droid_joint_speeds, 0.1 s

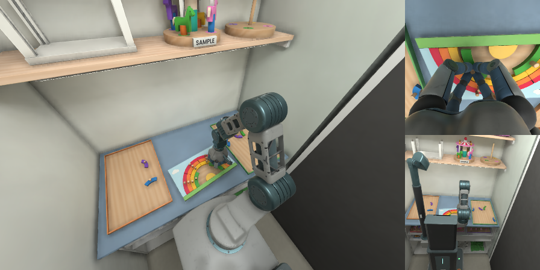R joints 84 -87 23 130 0 27 -49, 376 -149 55, 0 1 -100, 62 78 1, 7, tips 0 -12 157, 13 0 158, 0 13 158, -13 0 157. Torso joints 575. Base. Camera 11 128 788, 62 -30 -73, -44 -90 0

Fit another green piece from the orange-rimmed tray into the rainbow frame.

[0.01, 0.04, 0.13, 0.00, 0.00, -0.13, -0.04, 1.00, 0.000, 0.000, 0.000, 0.000, 0.000, 0.000, 0.000, 0.000, 0.000, 0.000, 0.000, 0.000, 0.000, 0.000, 0.000, 0.00]
